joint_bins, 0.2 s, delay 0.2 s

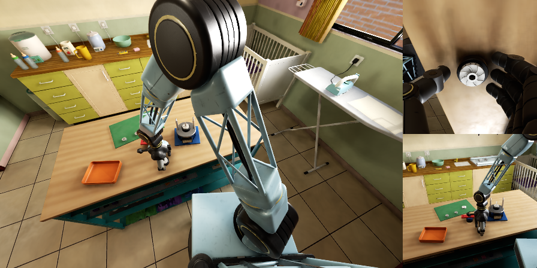R joints -42 29 9 124 -9 28 54, 403 406 30, 0 0 -100, 100 8 0, 67, tips 0 -45 176, 30 42 178, 0 46 178, -30 42 178. Torso joints 520. Camera 15 201 784, 61 -3 -79, -4 -100 0

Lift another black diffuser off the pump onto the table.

132 115 132 125 133 144 123 108 128 128 128 128 128 128 128 128 128 128 128 128 128
